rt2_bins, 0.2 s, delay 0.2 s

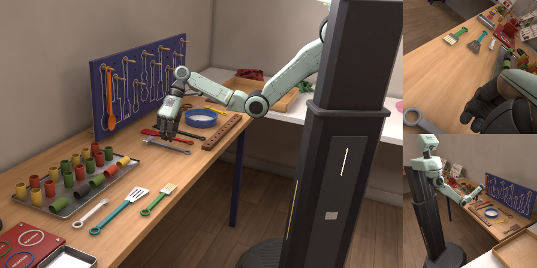R 170 591 63, 0 0 -100, -87 50 0, 28, tips 20 32 149, 31 80 150, 8 79 150, -13 48 79. Base. Camera -1281 648 744, 90 -11 -42, -10 -99 5

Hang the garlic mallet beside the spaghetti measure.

0 128 131 116 128 128 130 204 128 127 128 128 127 128 128 128 128 128 128 129 128 128 128
